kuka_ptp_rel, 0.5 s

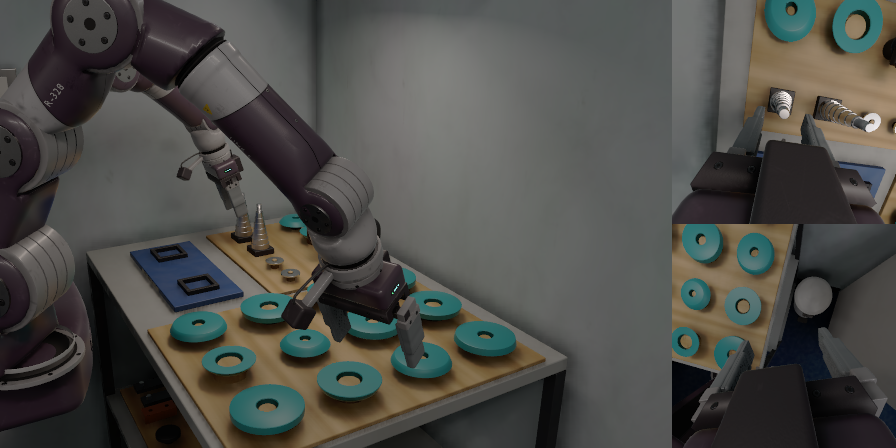R joints 38 14 16 105 36 39 -90, 431 -375 176, 38 17 -91, 42 -91 0, 94. L joints 28 47 9 71 14 39 -38, 574 428 94, 31 -1 -95, 0 -100 1, 54. Torso joints 668. Base. Camera 24 -967 579, 48 81 -33, 86 -51 1

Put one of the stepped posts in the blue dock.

R: PTP_REL {A1 0.06, A2 -0.08, A3 0.03, A4 0.08, A5 0.06, A6 0.00, A7 -0.11}
L: PTP_REL {A1 -0.38, A2 5.43, A3 0.13, A4 -4.16, A5 0.19, A6 -1.46, A7 0.24}
